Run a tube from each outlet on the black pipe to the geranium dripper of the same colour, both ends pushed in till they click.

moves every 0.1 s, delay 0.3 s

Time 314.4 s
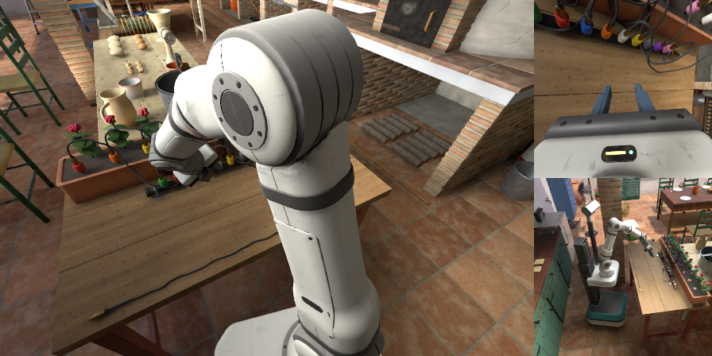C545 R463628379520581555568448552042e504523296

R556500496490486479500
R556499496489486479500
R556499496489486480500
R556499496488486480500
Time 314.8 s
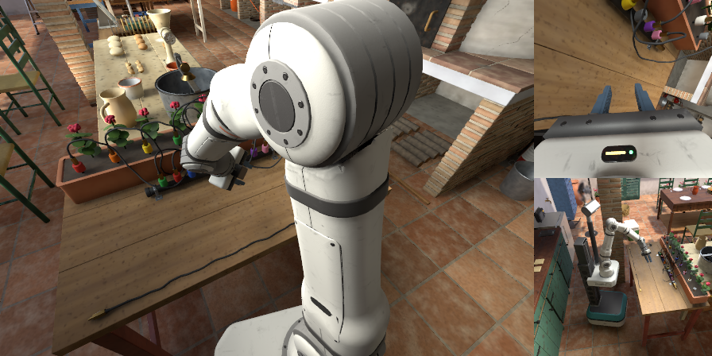C545 R487627377534578552537438569042e511520292

R555500496487487481500
R554501497486487481500
R554503497485487481500
R553506497485487481500
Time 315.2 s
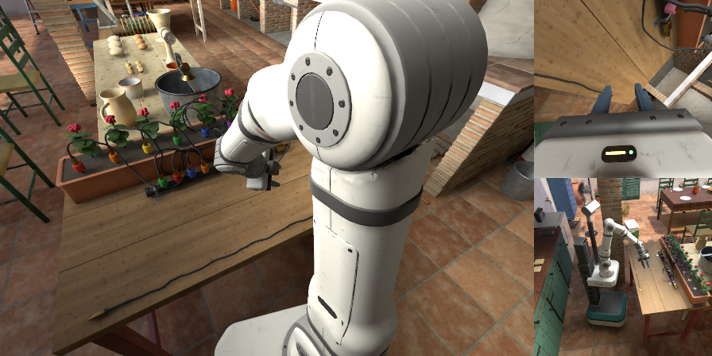C545 R511627375546575548503445583042e518519290

R551511496484488482500
R548518496483489482500
R539528498485490484500
R527541499488492488500
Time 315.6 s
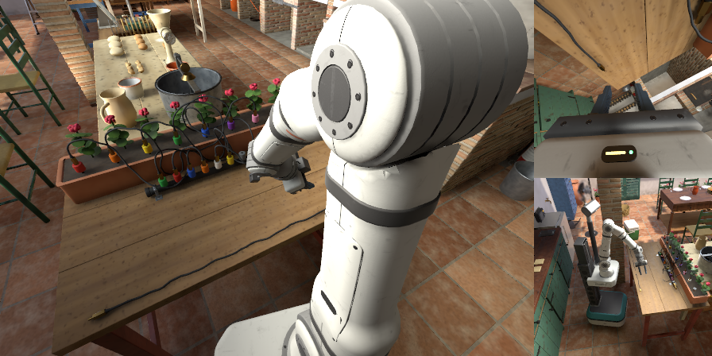C545 R533628374557570543473467591042e522519290

R514543500492495492500
R505534500496498496500
R501520499
R500508499
